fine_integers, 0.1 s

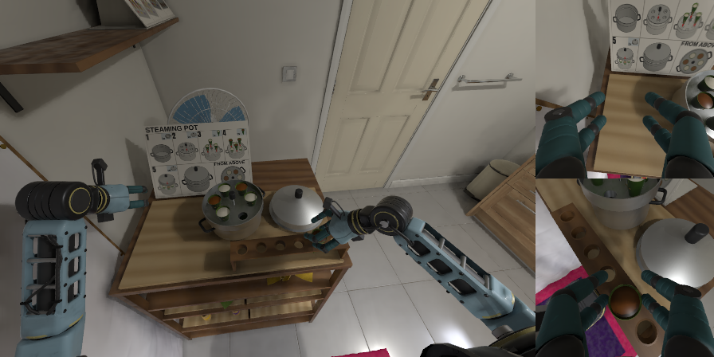R 419 -213 136, 40 47 -79, 77 -64 0, 42, tips 19 -29 131, 19 29 131, -19 30 131, -19 -30 131. L 558 291 234, 67 1 -74, 1 -100 0, 51, tips 18 34 131, 19 -34 131, -19 -34 131, -19 34 131. Base. Camera 134 -16 652, 71 -13 -69, -18 -98 0
41920,-21326,13582,-24780,-11662,-8537,4212,1857,-2912,13089,1857,2920,13086,-1857,3023,13088,-1857,-3012,13079,55791,29107,23411,-29259,-91,-11277,5145,1841,3394,13115,1857,-3371,13096,-1857,-3397,13106,-1857,3388,13103,0,0,0

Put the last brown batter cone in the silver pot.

41925,-21339,13554,-24790,-11659,-8534,3226,1857,-2558,13088,1857,2347,13035,-1857,2417,13049,-1857,-2420,13040,55809,29111,23396,-29258,-90,-11272,5225,1841,3444,13116,1857,-3407,13099,-1857,-3433,13109,-1857,3426,13106,3,7,1
